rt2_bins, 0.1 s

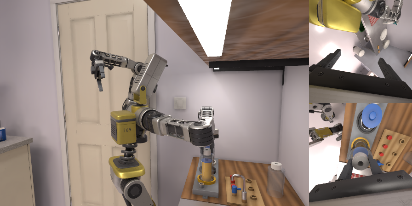R 294 -308 192, 1 0 -100, 97 -23 1, 43. L -171 33 558, 2 -64 -76, -1 -77 64, 110. Base. Camera -388 -1147 586, 41 90 -12, 91 -42 -2

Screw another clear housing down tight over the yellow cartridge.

0 128 128 128 128 128 128 173 128 128 128 128 128 128 0 128 128 128
